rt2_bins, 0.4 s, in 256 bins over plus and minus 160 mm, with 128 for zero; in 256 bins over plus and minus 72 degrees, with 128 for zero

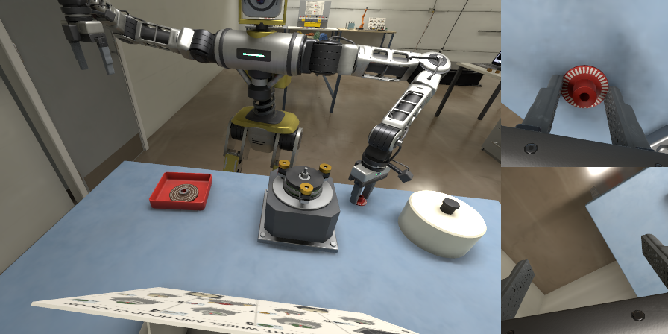R 351 -420 332, 0 0 -100, 7 100 0, 110. L 246 420 15, 0 -1 -100, 77 -64 1, 44. Base. Camera 875 290 498, -77 -29 -57, -37 93 2

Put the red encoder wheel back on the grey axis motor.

0 128 128 128 128 128 128 0 128 128 128 128 128 128 232 128 128 128
